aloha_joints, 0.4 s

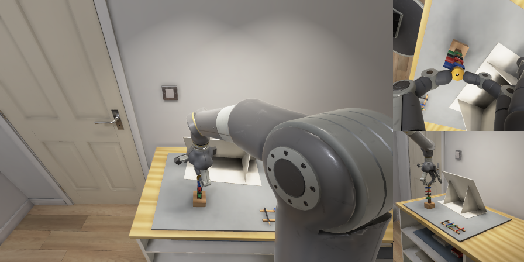R joints -28 12 0 110 -18 67 -19, 478 227 997, 1 1 -100, 88 48 2, 18, tips 0 -23 158, 30 111 168, 0 18 160, -30 113 167. Torso joints 690. Base. Camera 26 170 1575, 80 12 -59, 15 -99 0
[-0.491, 0.203, 0.006, 1.923, -0.320, 1.174, -0.330, 0.12, 0.000, -0.023, 0.158, 0.030, 0.111, 0.168, 0.000, 0.018, 0.160, -0.030, 0.113, 0.167, 0.690, 0.000, 0.000, 0.000]

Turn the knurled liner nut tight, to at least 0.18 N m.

[-0.567, 0.205, -0.076, 1.923, -0.315, 1.175, 0.436, 0.02, 0.000, -0.013, 0.153, 0.030, 0.105, 0.171, 0.000, 0.004, 0.153, -0.030, 0.105, 0.171, 0.690, 0.000, 0.000, 0.000]
